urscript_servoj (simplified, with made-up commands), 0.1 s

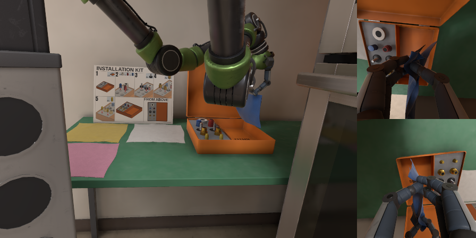R joints -22 32 94 -36 -102 -133, 632 -69 239, 0 0 -100, -76 65 0, 0, tips 0 5 139, 12 8 143, -12 2 144. L joints -12 43 71 16 -76 152, 745 55 216, 4 4 -100, 76 -65 0, 0, tips 0 -5 141, 12 -22 145, -12 -15 146. Torso joints 668. Base. Camera -142 -393 343, 70 66 -27, 69 -72 5
right: servoj([-0.3852, 0.5598, 1.6444, -0.6294, -1.7817, -2.3129])
right: rq_move(255)
right: set_thumb([0.000, 0.005, 0.139])
right: set_index([0.012, 0.008, 0.143])
right: set_middle([-0.012, 0.002, 0.144])
left: servoj([-0.2113, 0.7433, 1.2405, 0.2846, -1.3345, 2.6482])
left: rq_move(255)
left: set_thumb([0.000, -0.005, 0.141])
left: set_index([0.012, -0.022, 0.145])
left: set_middle([-0.012, -0.015, 0.146])
set_torso([0.668])
set_base([0.000, 0.000, 0.0000])

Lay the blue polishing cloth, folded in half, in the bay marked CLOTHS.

right: servoj([-0.3872, 0.5583, 1.6491, -0.6314, -1.7841, -2.3134])
right: set_thumb([0.000, 0.020, 0.129])
right: set_index([0.012, -0.003, 0.137])
right: set_middle([-0.012, -0.018, 0.133])
left: servoj([-0.2107, 0.7400, 1.2488, 0.2850, -1.3382, 2.6487])
left: set_thumb([0.000, -0.025, 0.127])
left: set_index([0.012, -0.008, 0.140])
left: set_middle([-0.012, 0.009, 0.135])
set_base([0.022, -0.005, 0.0056])
